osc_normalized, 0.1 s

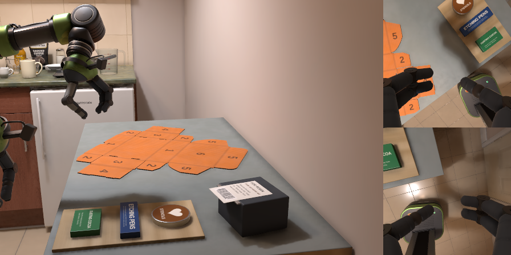R 512 -153 133, 16 -20 -97, 8 -97 21, 41, tips 0 -29 131, 12 29 132, -12 29 132. L 571 206 201, 27 -11 -96, -49 -87 -4, 42, tips 0 29 132, 12 -29 132, -12 -29 132. Base. Camera 879 -763 444, -6 96 -27, 100 7 0

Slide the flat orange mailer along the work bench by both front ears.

[-0.114, 0.049, 0.069, 0.088, 0.017, -0.146, 0.51, 0.000, 0.014, -0.008, 0.000, 0.000, 0.000, 0.000, 0.000, 0.000, 0.000, 0.000, 0.000, 0.000, 0.000, 0.000, 0.50, 0.000, 0.000, 0.000, 0.000, 0.000, 0.000, 0.000, 0.000, 0.000, 0.000, 0.000, 0.000]
